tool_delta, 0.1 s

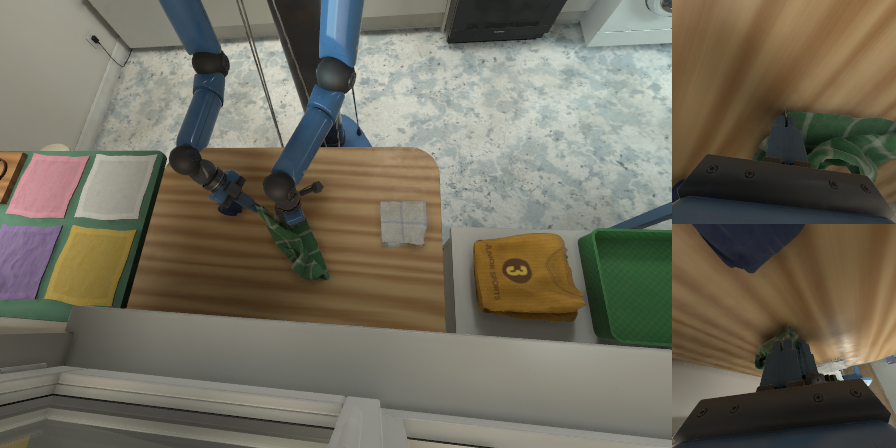R -343 803 334, 50 82 -27, 44 2 90, 2. L -215 862 307, 0 100 -3, 34 -3 -94, 2. Base. Camera 1028, -11 94 32, 99 12 0

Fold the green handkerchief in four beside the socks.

R497497493502503497503 L508505482495498502501 B500500500
